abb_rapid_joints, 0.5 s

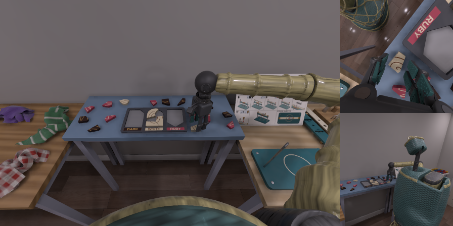R joints 104 69 77 132 -86 -87 -34, 541 -285 49, 0 0 -100, 99 12 0, 51. Torso joints 574. Head -16 44. Camera 130 -23 566, 69 -20 -69, -28 -96 0
MoveAbsJ [104.0,68.8,76.9,132.0,-86.3,-86.6,-34.3], vmax, fine, tool0;
g_MoveTo 51.4;
Set_torso [573.6];
Set_head [-16.1,43.7];

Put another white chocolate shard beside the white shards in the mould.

MoveAbsJ [103.2,68.6,76.0,132.0,-87.5,-85.6,-34.2], vmax, fine, tool0;
